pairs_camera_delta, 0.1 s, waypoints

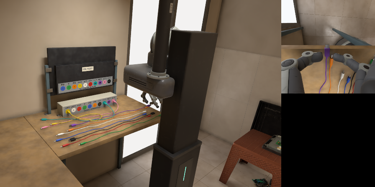R 67 81 1754, 0 97 25, 68 18 -71, 24, tips 0 -25 158, 30 124 157, 0 22 160, -30 122 159. Base. Camera 675, 8 -94 -33

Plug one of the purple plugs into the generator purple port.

position x=-3 y=+14 z=+3 rotation rx=+0.2 ry=-0.2 rz=+0.0 grip=-1 thumb thumb_x=+0 thumb_y=+0 thumb_z=+0 index index_x=+0 index_y=+0 index_z=+0 middle middle_x=+0 middle_y=+1 middle_z=+0 ring ring_x=+0 ring_y=+3 ring_z=-3
